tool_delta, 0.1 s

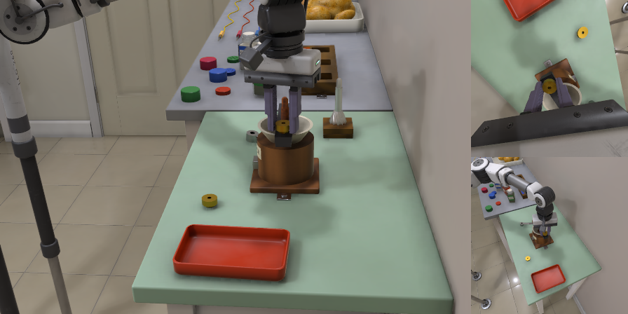R 59 379 879, 0 100 0, -92 0 39, 26. Camera 512, -2 44 90, 100 5 0

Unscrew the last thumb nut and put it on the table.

R500500498500500467474
